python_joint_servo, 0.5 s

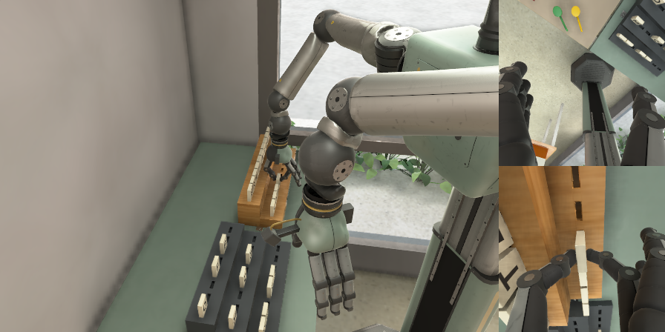R joints 74 91 -126 102 -39 -10 -55, 259 -554 884, 0 -1 -100, -88 48 -1, 6, tips 0 -13 144, 23 78 145, 0 11 146, -23 80 144. L joints 135 30 -127 115 -64 29 -100, 478 164 1250, 0 0 -100, 0 -100 0, 126, tips 0 76 145, 23 -74 147, 0 -74 147, -23 -74 147. Torso joints 922. Base. Camera 712 567 1796, -24 -78 -58, -95 31 -2
right.servo_j([1.299, 1.594, -2.197, 1.780, -0.680, -0.171, -0.960])
right.gripper.move(0.006)
right.move_thumb(0.000, -0.013, 0.144)
right.move_index(0.023, 0.078, 0.145)
right.move_middle(0.000, 0.011, 0.146)
right.move_ring(-0.023, 0.080, 0.144)
left.servo_j([2.356, 0.529, -2.213, 2.016, -1.110, 0.514, -1.753])
left.gripper.move(0.126)
left.move_thumb(0.000, 0.076, 0.145)
left.move_index(0.023, -0.074, 0.147)
left.move_middle(0.000, -0.074, 0.147)
left.move_ring(-0.023, -0.074, 0.147)
torso.move(0.922)
base.move(0.000, 0.000, 0.000)

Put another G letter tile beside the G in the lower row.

right.servo_j([1.264, 1.550, -2.219, 1.745, -0.619, -0.163, -0.947])
right.gripper.move(0.000)
right.move_thumb(0.000, -0.001, 0.139)
right.move_middle(0.000, -0.009, 0.136)
